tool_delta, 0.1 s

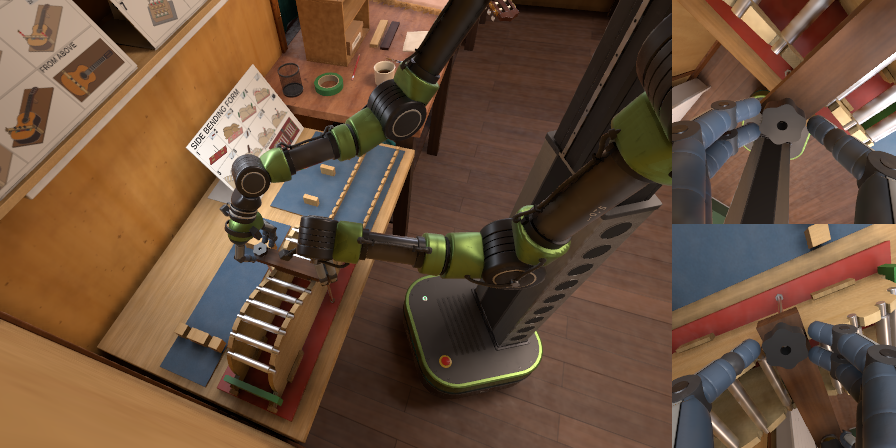R -278 828 495, 3 100 4, 61 -5 79, 39, tips 0 -29 145, 12 28 147, -12 28 147. L -114 828 434, 2 100 -5, -33 5 94, 38, tips 0 28 145, 12 -27 147, -12 -27 146. Base. Camera 1846, -8 83 56, 99 10 0

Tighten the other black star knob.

R500500499500503446501t500500500i500500500m500500500 L501500500500497453501t500501501i500500500m500500500 B500500500
